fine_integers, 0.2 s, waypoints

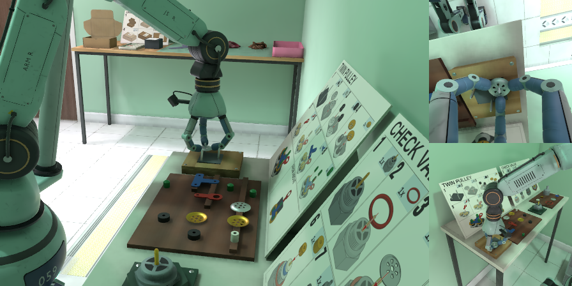R 335 253 35, 0 1 -100, 56 83 1, 30, tips 0 -26 132, 20 11 132, -18 10 132. Base. Camera 598 -665 397, -24 91 -34, 96 27 3
33465,25271,3484,9163,30031,155,2998,0,-2580,13209,1997,1077,13230,-1785,1003,13177,0,0,0

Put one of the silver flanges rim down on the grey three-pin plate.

33468,25272,2984,9155,30018,182,1499,0,-2088,13004,1684,883,13118,-1584,921,13036,-11,-8,0
